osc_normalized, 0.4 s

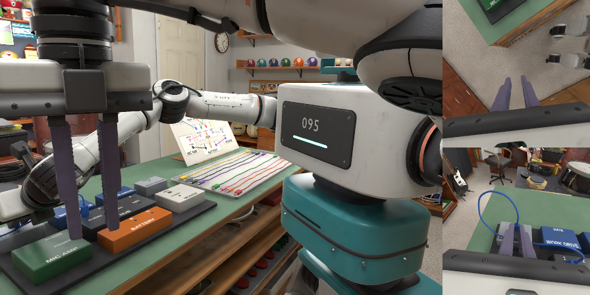R 697 -269 70, 44 -69 -57, -84 -54 -1, 12. L 519 123 227, 0 0 -100, -99 -17 0, 26. Base. Camera 498 447 380, -35 -91 -23, -93 36 1

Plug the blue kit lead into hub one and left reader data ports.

[0.001, 0.001, 0.035, 0.000, 0.000, 0.000, 1.00, -0.009, -0.007, -0.003, 0.023, 0.003, 0.000, 0.71, 0.000, 0.000, 0.000]
